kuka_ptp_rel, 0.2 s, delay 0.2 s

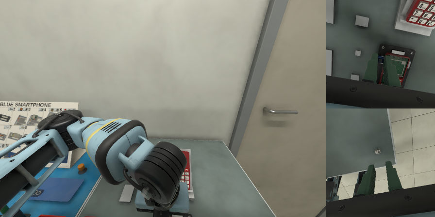R joints 146 58 -101 133 104 -88 55, 383 -231 90, 0 0 -100, 33 -94 0, 22. L joints 129 31 -87 130 -92 95 -63, 390 98 63, 15 5 -99, 30 -95 0, 13. Torso joints 301. Base. Head 22 22. Camera 232 35 438, 86 35 -38, 37 -93 0

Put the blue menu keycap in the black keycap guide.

R: PTP_REL {A1 0.00, A2 -0.06, A3 0.01, A4 -0.02, A5 0.01, A6 0.00, A7 0.03}
L: PTP_REL {A1 -0.36, A2 -3.58, A3 -0.29, A4 -0.30, A5 -0.25, A6 0.16, A7 3.66}
L: GRIP(9.6)
